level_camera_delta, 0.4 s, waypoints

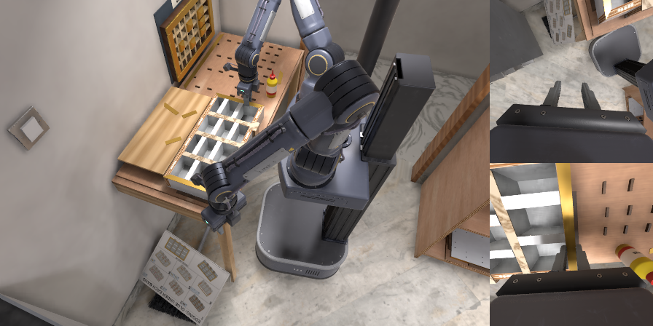R -2 965 967, 0 100 0, 36 0 93, 17. L -62 827 363, 0 100 1, 72 -1 69, 40. Base. Camera 1879, -1 83 56, 100 2 0

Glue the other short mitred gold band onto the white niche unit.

R500501501500501500514 L500500500501500499500 B500500500
